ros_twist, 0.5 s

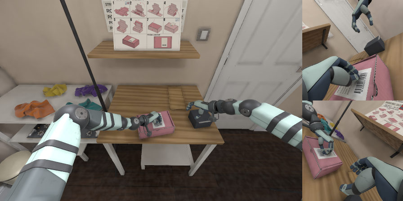R 580 -234 961, 10 29 -95, 81 54 25, 49, tips 13 9 105, 18 70 106, 4 70 105, -10 71 102. L 596 -52 866, 21 -46 -86, -69 55 -47, 0, tips 14 -35 103, 18 -48 105, 3 -48 105, -11 -49 103. Base. Head 0 42. Camera 137 -1 1459, 74 0 -67, 0 -100 0

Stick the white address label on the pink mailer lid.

right_twist: {linear: {x: 0.001, y: 0.000, z: -0.001}, angular: {x: 0.00, y: 0.00, z: 0.00}}
right_gripper: {position: 0.050}
right_thumb: {thumb_x: 0.000, thumb_y: 0.000, thumb_z: 0.000}
right_index: {index_x: 0.000, index_y: 0.000, index_z: 0.000}
right_middle: {middle_x: 0.000, middle_y: 0.000, middle_z: 0.000}
right_ring: {ring_x: 0.000, ring_y: 0.000, ring_z: 0.000}
left_twist: {linear: {x: -0.026, y: -0.005, z: 0.029}, angular: {x: 0.00, y: 0.00, z: 0.00}}
left_gripper: {position: 0.006}
left_thumb: {thumb_x: -0.001, thumb_y: 0.003, thumb_z: -0.001}
left_index: {index_x: 0.000, index_y: 0.000, index_z: 0.000}
left_middle: {middle_x: 0.000, middle_y: 0.000, middle_z: 0.000}
left_ring: {ring_x: 0.000, ring_y: 0.000, ring_z: 0.000}
cmd_vel: {linear: {x: 0.000, y: 0.000}, angular: {z: 0.000}}
head: {pan: 0.00, tilt: 0.00}
